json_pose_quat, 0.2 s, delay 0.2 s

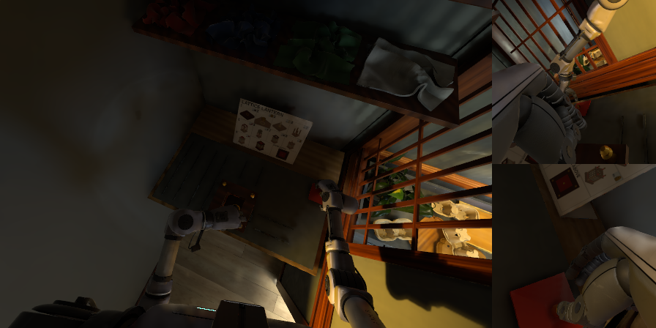R 467 -368 99, 2 -15 -99, 93 37 -4, 30, tips 15 24 124, 22 69 126, 5 70 126, -11 40 66, -27 38 60. L 235 36 327, 3 -35 -94, -26 90 -34, 0, tips 21 -44 80, 20 -47 125, 5 -44 74, -11 -40 66, -27 -37 60. Base. Camera 215 7 1023, 36 5 -93, 13 -99 0
{"right": {"position": [0.467, -0.368, 0.099], "rotation": [0.048, 0.560, 0.825, -0.057], "gripper": 0.030, "thumb": [0.015, 0.024, 0.124], "index": [0.022, 0.069, 0.126], "middle": [0.005, 0.070, 0.126], "ring": [-0.011, 0.040, 0.066], "little": [-0.027, 0.038, 0.060]}, "left": {"position": [0.235, 0.036, 0.327], "rotation": [0.006, 0.131, -0.975, 0.177], "gripper": 0.000, "thumb": [0.021, -0.044, 0.080], "index": [0.020, -0.047, 0.125], "middle": [0.005, -0.044, 0.074], "ring": [-0.011, -0.040, 0.066], "little": [-0.027, -0.037, 0.060]}, "base": [0.000, 0.000, 0.000]}

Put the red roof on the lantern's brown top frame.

{"right": {"position": [0.468, -0.386, 0.079], "rotation": [0.079, 0.607, 0.788, -0.060], "thumb": [0.014, 0.024, 0.124], "index": [0.023, 0.068, 0.125], "middle": [0.005, 0.070, 0.125]}, "left": {"position": [0.235, 0.037, 0.327], "index": [0.020, -0.048, 0.125], "middle": [0.005, -0.043, 0.075]}}
